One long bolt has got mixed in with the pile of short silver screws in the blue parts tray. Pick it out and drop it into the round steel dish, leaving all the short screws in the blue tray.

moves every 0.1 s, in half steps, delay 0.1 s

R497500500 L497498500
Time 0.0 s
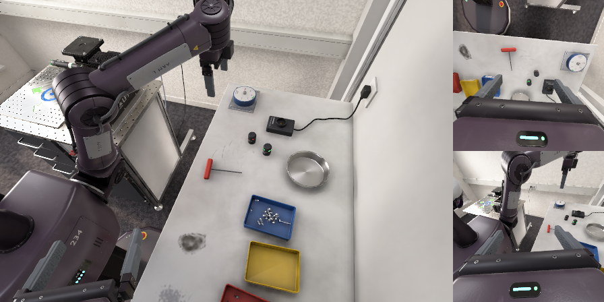C555 R443588274488539591599499513110e411617174 L487605387500600500529500596110e427569334

L487500506504498504500
L471502518512496510500
L459502526519492518500
L452500530520490522500
L448498529522490524500
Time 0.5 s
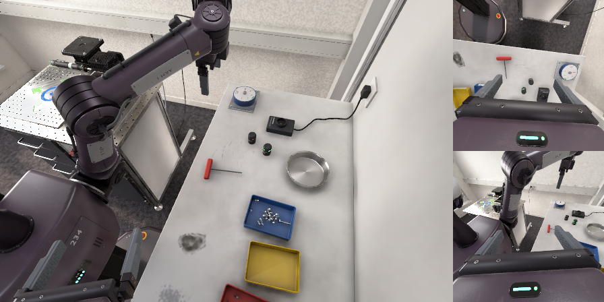C555 R443588275488539591599499513110e411617174 L481605392490599510526493596110e429570330

L445494529523490525500
R496498498 L444490524521488527500
L444488521519488526500
L445486517519488526500
L444484516517486528500
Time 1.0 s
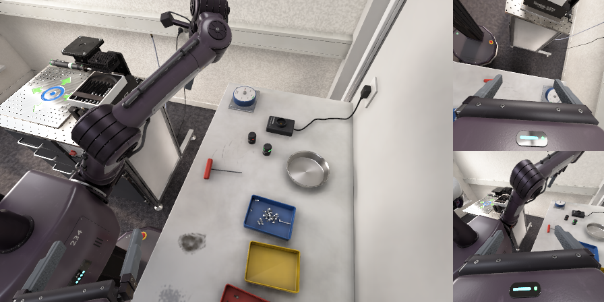C555 R443588274488539591599499513110e411617174 L466603399465590526519480596110e438577318

L444480510517486528500
L446478506517486528500
L446476500516486529500
L446474497514484528500
L449472495513482526500
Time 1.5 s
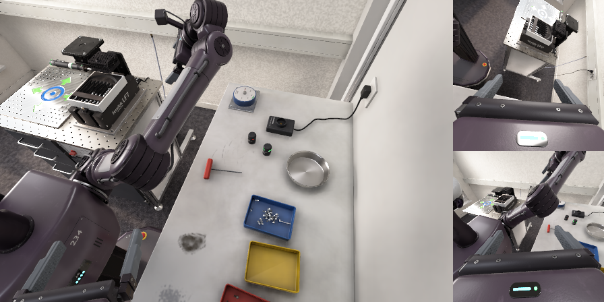C555 R443588274488539591599499513110e411617174 L452597401439572532513469594110e450590311

L452472489511482527500
L455470484511482527500
L456468478511480527500
L460468474510478526500
L466470471510480523500
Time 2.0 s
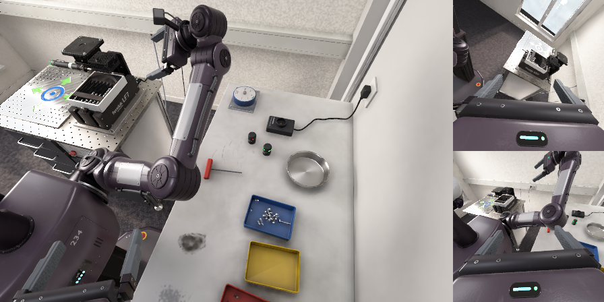C555 R443588274488539591599499513110e411617174 L440589397418550526505460592110e463608311

L477478478508486517500
L488490490
L496496498
hold
hold
